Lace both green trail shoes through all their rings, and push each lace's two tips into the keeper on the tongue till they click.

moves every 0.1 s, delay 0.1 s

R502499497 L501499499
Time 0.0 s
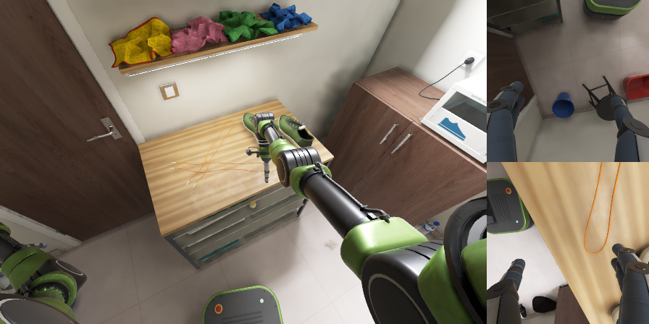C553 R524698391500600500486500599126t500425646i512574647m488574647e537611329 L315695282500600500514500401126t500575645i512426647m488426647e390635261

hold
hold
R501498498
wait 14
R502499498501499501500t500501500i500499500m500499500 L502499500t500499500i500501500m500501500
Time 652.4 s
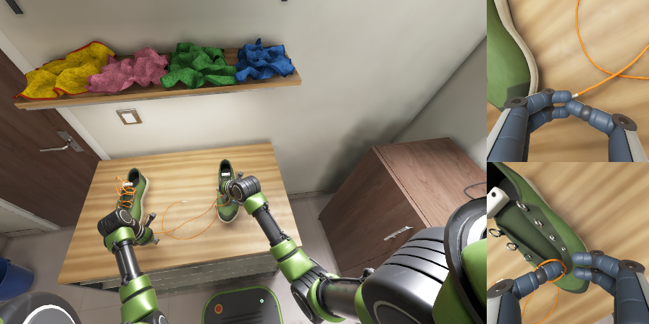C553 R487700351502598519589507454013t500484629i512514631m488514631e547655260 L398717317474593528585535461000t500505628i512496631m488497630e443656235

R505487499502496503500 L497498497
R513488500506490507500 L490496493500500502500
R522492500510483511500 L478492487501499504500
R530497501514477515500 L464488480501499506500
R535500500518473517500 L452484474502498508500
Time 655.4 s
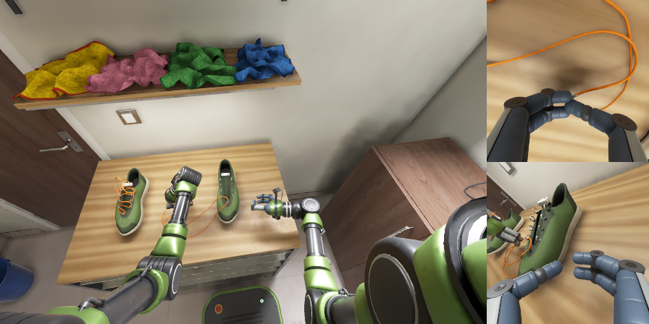C553 R513704350432550554574542553013t500484629i512514631m488514631e552656248 L431719350497600499403496478000t500505628i512496631m488497630e445650269

L544510519501529498500
L532512513501517498500
L521510508
L510507504501503499500
L504503501
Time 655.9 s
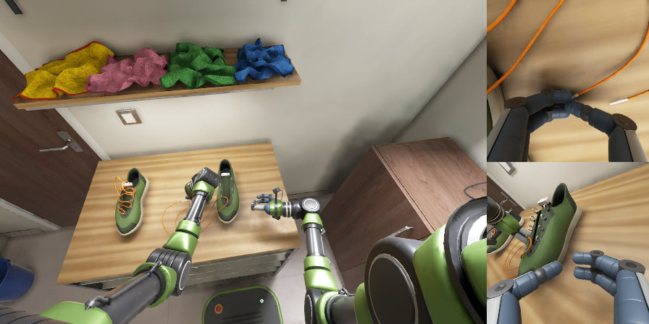C553 R513704351432550554574542553013t500484629i512514631m488514631e551656249 L448723357499600499401499516000t500505628i512496631m488497630e450648272

hold
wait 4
L499500499
hold
hold
hold
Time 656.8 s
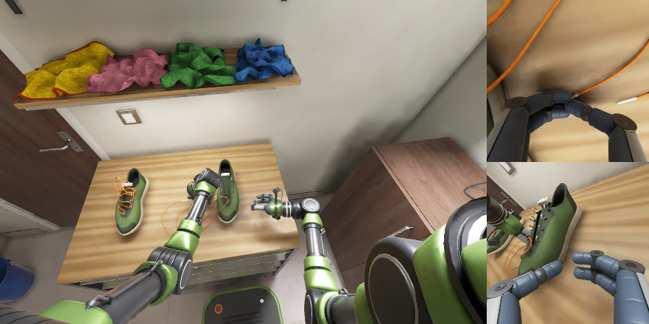C553 R513704351432550554574542553013t500484629i512514631m488514631e552656248 L449724358499600500401499517000t500505628i512496631m488497630e450648272

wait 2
Li500502498m500501499
Lt500503500i500498499m500497500
Lt500508501i500492500m500491501
Lt500511502i500490500m500490501
Lt500508501i500491500
Li500495500
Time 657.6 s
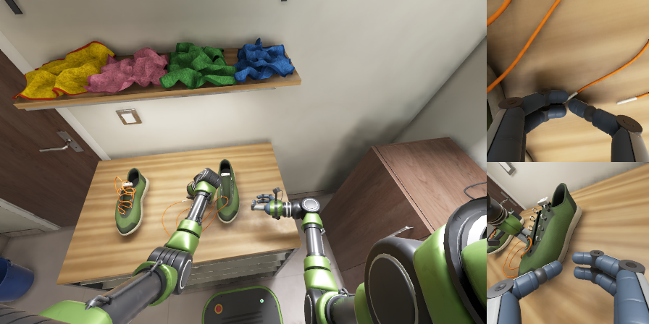C553 R513704351432550554574542553013t500484629i512514631m488514631e552656248 L449724358499600500401499517004t500511629i512490631m488490631e450648272

Lm500498500
hold
hold
hold
L499497498
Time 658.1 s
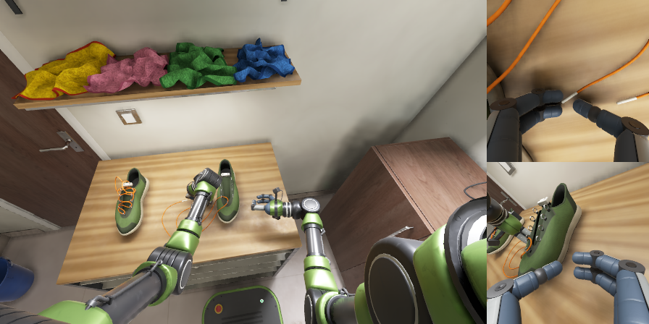C553 R513704351432550554574542553013t500484629i512514631m488514631e552656248 L449724358499600500401499517012t500515629i512485631m488486631e450648272

L500491498
L499486498500497501500
L499484498501489501500
L498486497501480502500
L496489497502469502500
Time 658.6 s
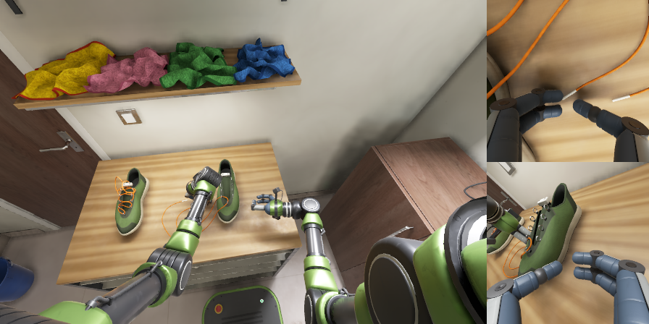C553 R513704351432550554574542553013t500484629i512514631m488514631e552656249 L449721358499600500401499513012t500515629i512485631m488486631e450648272

L495492496504460502500
L494493495506452502500
L493494493510447500500
L493495493515446496500
L492496492520446492500
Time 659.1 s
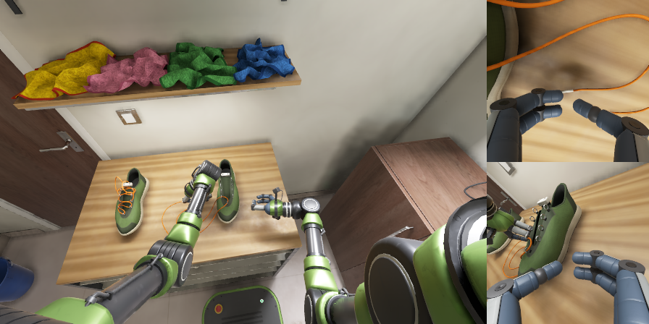C553 R513704350432550554574542553013t500484629i512514631m488514631e552656248 L447718356495600506409498459012t500515629i512485631m488486631e450646277

L492496491522447488500
L492496491522446485500
L492495491518446483500
L492495493513445481500
L492495493508445480500
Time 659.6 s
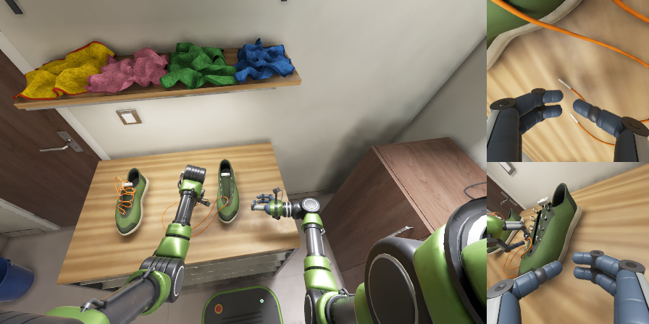C553 R513704351432550554574542553013t500484629i512514631m488514631e552656249 L444716354497595531463528411013t500515629i512485631m488486631e445650267

L492496494502444479500
L492496494497444479500
L492495495491445480500
L493495495485446481500
L493495496481446483500
